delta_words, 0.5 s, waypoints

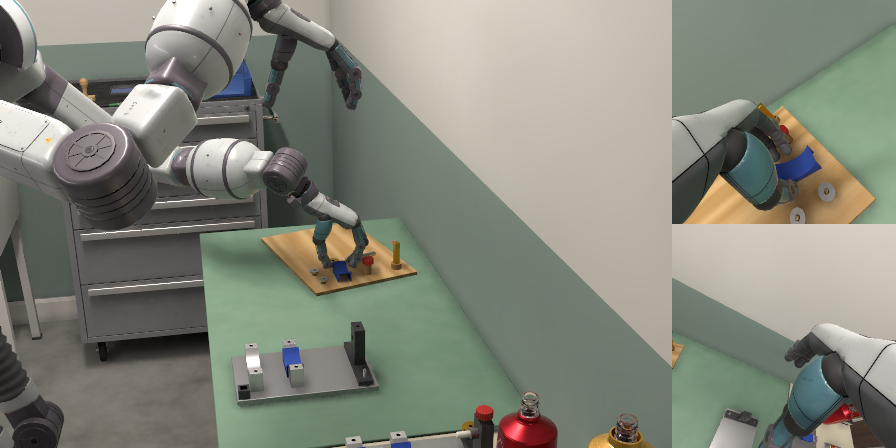R -51 369 1521, 0 100 0, 100 0 3, 119, tips 21 -14 152, 30 130 154, 6 130 155. L -4 846 1896, 1 100 1, -98 1 -22, 39, tips 21 -29 153, 34 -88 155, 9 -88 155. Camera 892, -1 37 93, 100 2 0

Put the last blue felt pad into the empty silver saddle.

R right 0 L down 16 tipaway 0 open 1t500500500i500500500m500500500
